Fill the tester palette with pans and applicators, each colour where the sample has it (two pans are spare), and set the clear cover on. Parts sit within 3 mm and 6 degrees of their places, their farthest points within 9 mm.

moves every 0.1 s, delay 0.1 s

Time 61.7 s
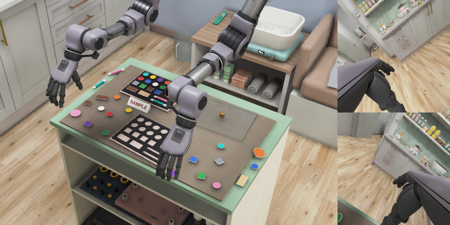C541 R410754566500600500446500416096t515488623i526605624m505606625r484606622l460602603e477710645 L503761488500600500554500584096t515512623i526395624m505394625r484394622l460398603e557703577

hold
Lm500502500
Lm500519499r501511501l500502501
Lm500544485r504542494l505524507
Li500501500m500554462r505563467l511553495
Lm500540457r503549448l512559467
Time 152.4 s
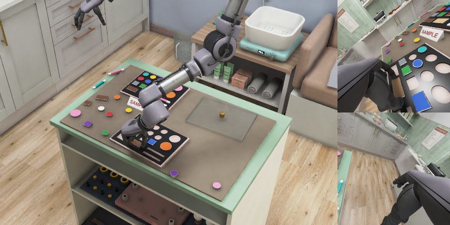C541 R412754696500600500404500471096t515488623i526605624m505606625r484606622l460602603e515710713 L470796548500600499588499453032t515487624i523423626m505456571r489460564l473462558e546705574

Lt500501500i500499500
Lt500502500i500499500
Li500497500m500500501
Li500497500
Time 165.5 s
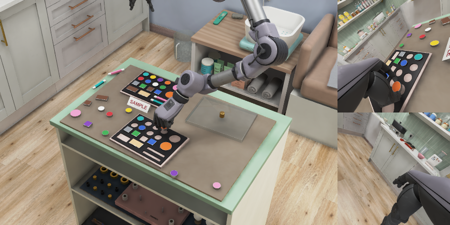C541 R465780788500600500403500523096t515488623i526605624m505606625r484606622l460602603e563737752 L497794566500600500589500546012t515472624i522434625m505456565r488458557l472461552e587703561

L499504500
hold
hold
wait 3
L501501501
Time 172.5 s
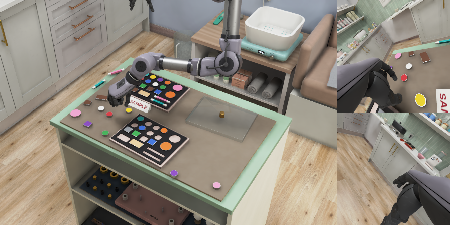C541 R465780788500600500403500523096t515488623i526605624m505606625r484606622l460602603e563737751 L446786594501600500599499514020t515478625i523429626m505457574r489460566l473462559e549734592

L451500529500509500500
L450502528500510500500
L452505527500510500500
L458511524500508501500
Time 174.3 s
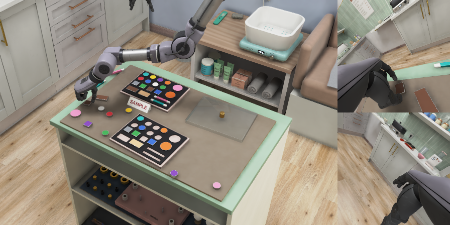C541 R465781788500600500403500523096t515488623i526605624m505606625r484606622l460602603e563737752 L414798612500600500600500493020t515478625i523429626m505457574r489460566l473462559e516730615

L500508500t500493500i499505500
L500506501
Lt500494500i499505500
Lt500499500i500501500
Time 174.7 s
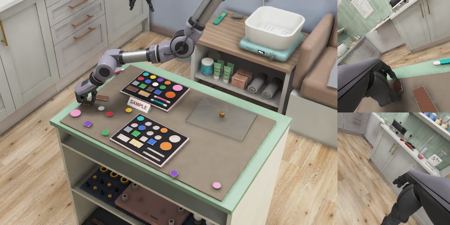C541 R465780788500600500403500523096t515488623i526605624m505606625r484606622l460602603e563737752 L414800613500600500600500493013t515473625i522433626m505457574r489460566l473462559e515729616

Lt501495499i500504499m500500499
Lt501492498i499507498m500500497r500500497l500500497
hold
Lt501492498i499508498m500500497r500500497
L500497500m500500497r500500497l500500498
L500493499m500500497l500500498
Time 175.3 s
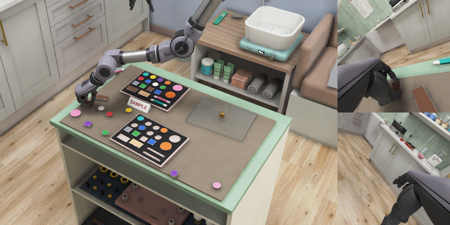C541 R465781788500600500403500523096t515488623i526605624m505606625r484606622l460602603e563737752 L414800613500600500600500493011t514471625i522433626m505457571r489460562l473462556e515730616

L502486497499499500500m500500497r500500497l500500498
L506480494500497500500
L515476487500491500500m500500497r500499498l500499498
L525477478500486500500
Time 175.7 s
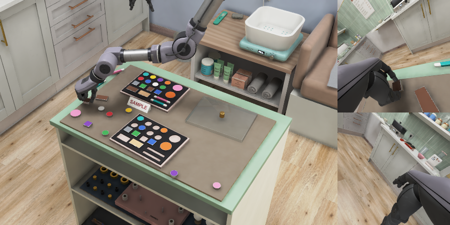C541 R465780788500600500403500523096t515488623i526605624m505606625r484606622l460602603e563737752 L416794611500600500600500496011t514471624i522433626m505457567r489460559l473462554e521732613

L531482472500483500500
L533487470500481500500m500499499r500499499l500499499
L533492469500481500500
L533496470500481500500
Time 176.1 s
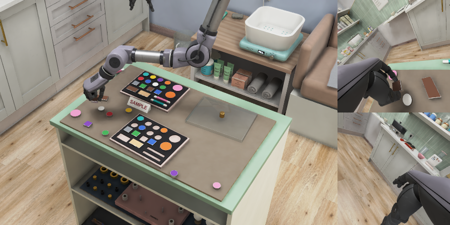C541 R465781788500600500403500523096t515488623i526605624m505606625r484606622l460602603e563737752 L428787600500600500598500520011t514471624i522433626m505456565r488458558l473461552e535735603

L533498470500481500500
L534499470500481500500
L534500470500481499500
L533500470500481499500
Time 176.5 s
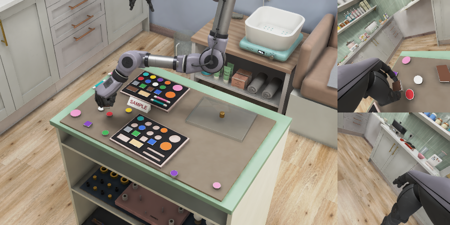C541 R465780788500600500403500523096t515488623i526605624m505606625r484606622l460602603e563737752 L442786588499600500589501545012t514471624i522433626m505456565r488458557l472461552e547734594

L533500470500480500500
L534500469500480500500
L534501469500481500500
L533501470500481499500
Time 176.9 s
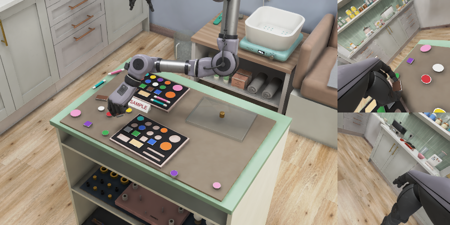C541 R465781788500600500403500523096t515488623i526605624m505606625r484606622l460602603e563737752 L456786576499600500573500568012t514471624i522433626m505456565r488458557l472461552e557730584

L533502470500481499500
L533503470500481500500
L532507471500481500500
L530511474500483499500
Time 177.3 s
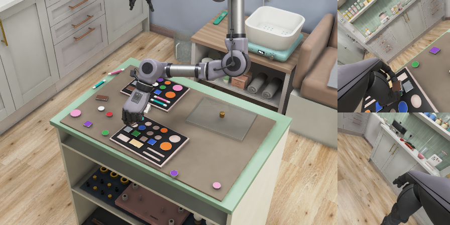C541 R465781788500600500403500523096t515488623i526605624m505606625r484606622l460602603e563737752 L470787563499600500552500585012t514471624i522433626m505456565r488458557l472461552e565724574

L522515480499487499500
L514516487499492500500
L506514495500496500500
L502510499
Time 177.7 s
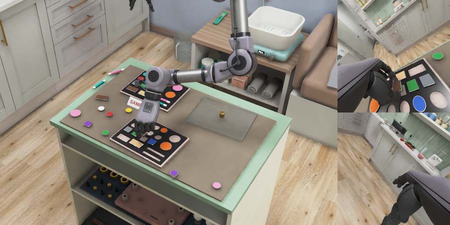C541 R465780788500600500403500523096t515488623i526605624m505606625r484606622l460602603e563737752 L478793556500600500538500593012t514471624i522433626m505456565r488458557l472461552e567723574

L500505500
L500503500
Lt502493498
hold
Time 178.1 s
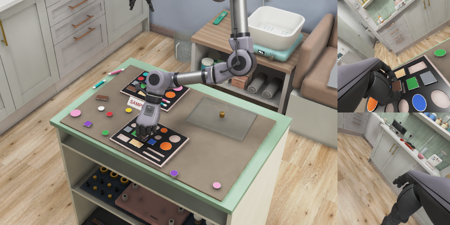C541 R465781788500600500403500523096t515488623i526605624m505606625r484606622l460602603e563737752 L478795556500600500537500593012t514471624i522433626m505456565r488458557l472461552e567724575

hold
hold
hold
L500501500
L500502501500499500500
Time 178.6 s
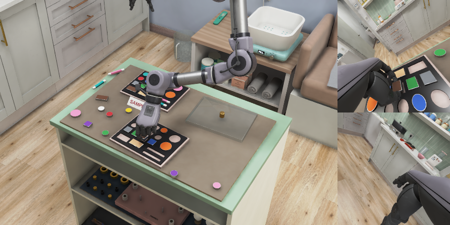C541 R465781788500600500403500523096t515488623i526605624m505606625r484606622l460602603e563737752 L478795556500600500537500593012t515471624i522434626m505456565r488458557l472461552e567724575

L500504501
L500505501t501494499i499506499
L500504500t501498500i500502500
Lt500501500i500499500
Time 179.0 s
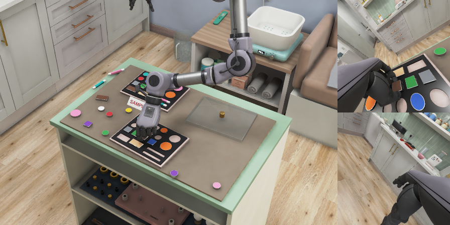C541 R465780788500600500403500523096t515488623i526605624m505606625r484606622l460602603e563737752 L478797556500600500536500593012t515472624i522434626m505456565r488458557l472461552e566725576

hold
Lt500501500i500499500
Lt500501500i500499500
L500500501t500503500i500497500
hold
Li500497500
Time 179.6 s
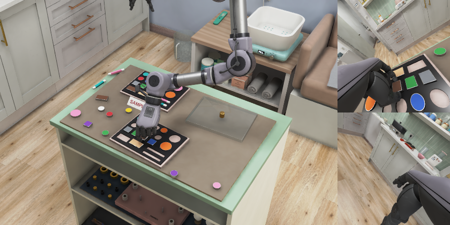C541 R465781788500600500403500523096t515488623i526605624m505606625r484606622l460602603e563737752 L478797556500600500536500593016t514474624i522431626m505456565r488458557l472461552e566725577

hold
hold
hold
L500495500
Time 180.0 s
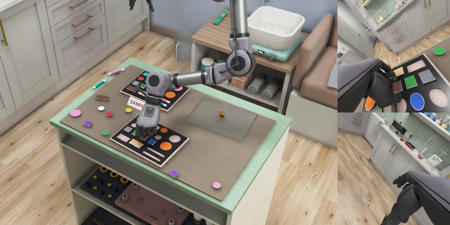C541 R465780788500600500403500523096t515488623i526605624m505606625r484606622l460602603e563737752 L478797557500600500536500593018t514476624i523430625m505456565r488458557l472461552e566725577

L499490501500501500500t500502500i500497500
L492482504500503500500t500506500i500495500m500501504r500501504l500501503
L483479509500506500500t501509500i501492500m500500506r500501505l500501505
L468480517500511500500t501509500i501493500m500500506r500501506
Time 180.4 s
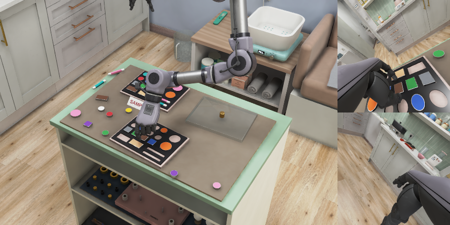C541 R465781788500600500403500523096t515488623i526605624m505606625r484606622l460602603e563737752 L475790558500600500540500591026t515481624i523424626m505456568r489459561l473462555e565723574

L457486522500515500500t500506500i500496500m500500505r500501505l500501504
L451492526500517500500l500501503
L450496527500517500500m500500502
L449498528500518500500
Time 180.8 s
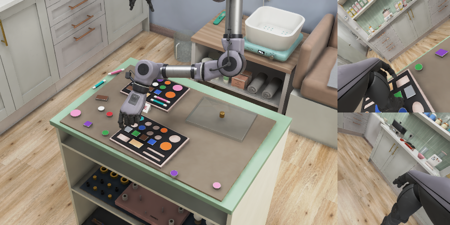C541 R465781788500600500403500523096t515488623i526605624m505606625r484606622l460602603e563737751 L458786567500600500558500582033t515486624i523420626m505456573r489460565l473463559e553730583

L449499528500518500500m500500501
L449500527500518500500
L449500527500517501500
L450500527500517501500
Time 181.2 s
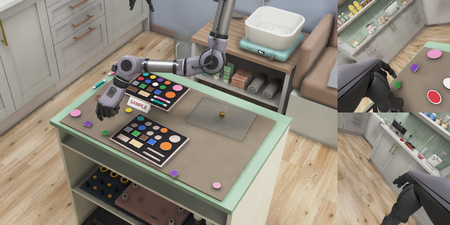C541 R465780788500600500403500523096t515488623i526605624m505606625r484606622l460602603e563737751 L437786578501600500576499565034t515487624i523420626m505456574r489460566l473463559e536733596

L451500527500518501500
L449502527500518500500
L451505525500517500500
L456512523500515501500
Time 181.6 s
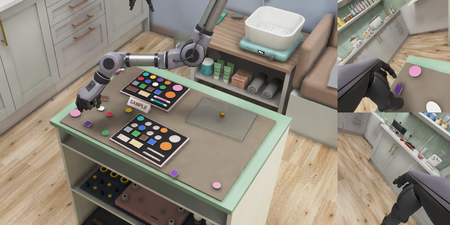C541 R465781788500600500403500523096t515488623i526605624m505606625r484606622l460602603e563737751 L414787590501600500591499541034t515487624i523420626m505456574r489460566l473463559e517729607

L464517519500512501500
L480518511500507500500
L491516505500504500500
L499513501
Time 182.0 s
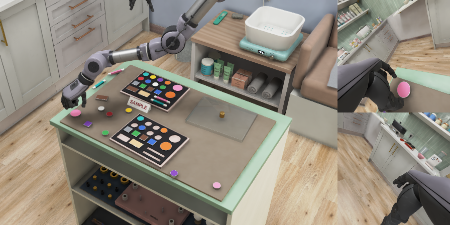C541 R465780788500600500403500523096t515488623i526605624m505606625r484606622l460602603e563737751 L404793595501600500595499530034t515487624i523420626m505456574r489460566l473463559e503721614

L501508500
L500503500
L500501499
hold
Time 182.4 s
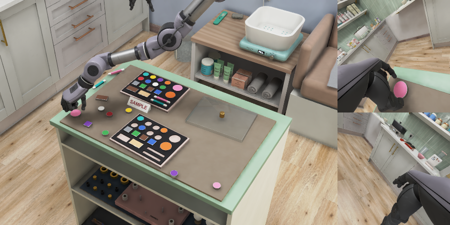C541 R465781788500600500403500523096t515488623i526605624m505606625r484606622l460602603e563737752 L404796595500600500596500529034t515487624i523420626m505456574r489460566l473463559e502721615

hold
hold
L500503500
L501506500
L501509500
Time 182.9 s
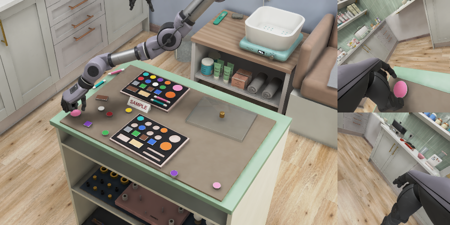C541 R465781788500600500403500523096t515488623i526605624m505606625r484606622l460602603e563737752 L404797595500600500596500529034t515487624i523420626m505456574r489460566l473463559e502720615

L501510499t500498500i500502500
L500508500t500495500i499505500
L500505500
Lt500496500i499505500
